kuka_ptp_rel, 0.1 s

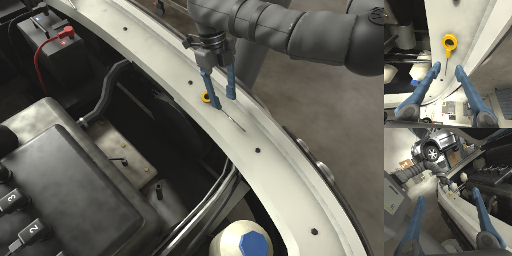R joints -4 41 32 129 -84 94 -57, 364 -245 1139, 26 96 -12, 93 -28 -22, 124. L joints 93 40 -110 119 -143 124 -48, 414 260 896, -4 45 -89, -100 -8 0, 40. Camera 765 539 1481, -33 -37 -87, -82 56 7

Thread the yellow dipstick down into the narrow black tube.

L: PTP_REL {A1 0.33, A2 -2.78, A3 -1.50, A4 -1.47, A5 -0.09, A6 1.63, A7 0.21}
